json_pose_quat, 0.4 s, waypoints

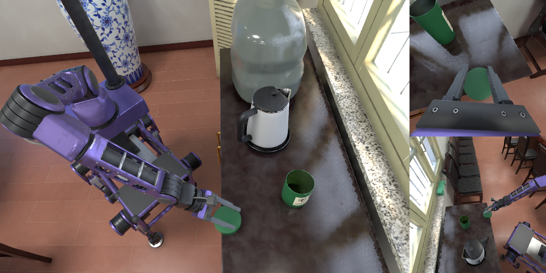R 642 91 62, 55 42 -72, 41 -89 -20, 44. Camera 828 -73 835, -50 33 -80, 68 72 -13
{"arm": {"position": [0.642, 0.091, 0.062], "rotation": [0.172, -0.912, -0.164, -0.334], "gripper": 0.044}}

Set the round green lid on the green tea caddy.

{"arm": {"position": [0.622, 0.063, 0.067], "rotation": [0.340, -0.860, 0.003, -0.380]}}
